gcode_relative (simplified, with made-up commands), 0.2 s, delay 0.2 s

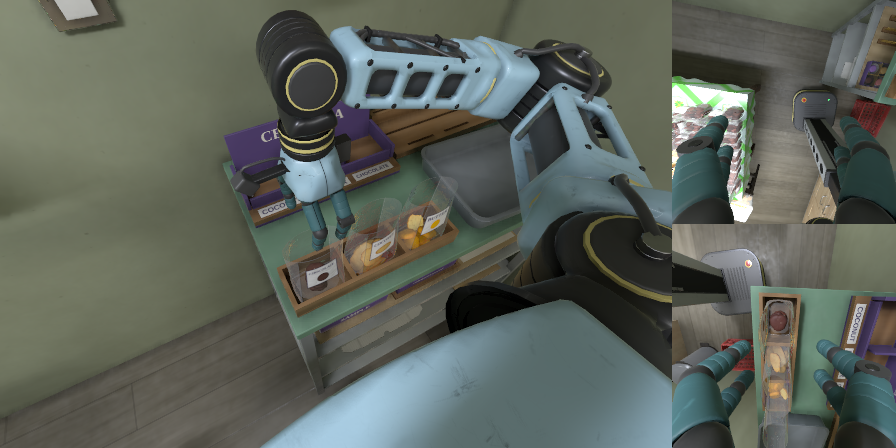R 349 -178 1060, 1 -1 -100, 99 -10 1, 67, tips 19 -42 131, 19 42 131, -19 42 131, -19 -42 131. L 329 320 1221, 0 0 -100, 0 -100 0, 112, tips 19 66 131, 19 -66 131, -19 -66 131, -19 66 131. Base. Head -36 54. Camera 111 -42 1422, 47 -34 -81, -59 -81 0

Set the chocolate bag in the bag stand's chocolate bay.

T1 G91 G1 X-0.5 Y0.3 Z-0.8 A0.0 B0.0 C0.0 S67.5
T2 G91 G1 X0.0 Y-0.3 Z0.1
